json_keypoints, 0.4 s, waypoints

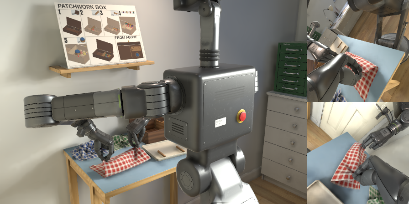R 395 53 71, 11 0 -99, -7 100 -1, 0, tips 13 43 124, 23 43 123, 4 50 126, -10 43 56, -22 42 51. L 373 233 67, 11 0 -99, 42 91 5, 0, tips 16 -43 122, 23 -56 125, 6 -52 123, -10 -43 56, -22 -42 51. Base. Camera -632 683 604, 79 -56 -26, -58 -81 -2
{"right": {"points": [381.9, 52.4, 190.1, 395.9, 42.7, 70.9, 394.5, 62.7, 70.8], "thumb": [13.3, 42.6, 124.3], "index": [23.4, 43.2, 123.2], "middle": [3.9, 49.9, 126.1], "ring": [-9.9, 43.0, 55.9], "little": [-21.8, 41.8, 50.8]}, "left": {"points": [359.7, 233.2, 186.0, 377.0, 242.2, 67.1, 368.6, 224.1, 66.2], "thumb": [16.3, -42.9, 122.1], "index": [22.7, -56.5, 124.6], "middle": [6.0, -52.1, 123.0], "ring": [-10.1, -42.8, 55.7], "little": [-21.9, -41.9, 50.9]}, "base": [0.0, 0.0, 0.000]}

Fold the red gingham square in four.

{"right": {"points": [411.0, 56.4, 182.2, 420.3, 46.5, 62.6, 418.7, 66.5, 62.5], "thumb": [16.9, 61.3, 116.7], "index": [21.2, 39.0, 120.9], "middle": [4.9, 40.1, 121.0], "ring": [-10.1, 43.2, 55.8], "little": [-21.5, 41.8, 50.8]}, "left": {"points": [385.3, 236.6, 178.3, 398.0, 245.9, 58.9, 388.8, 228.2, 58.2], "thumb": [17.2, -52.8, 118.1], "index": [21.8, -51.1, 122.3], "middle": [5.8, -49.6, 121.7], "ring": [-10.6, -42.2, 56.2], "little": [-21.2, -41.1, 51.7]}, "base": [0.1, -0.2, 0.000]}
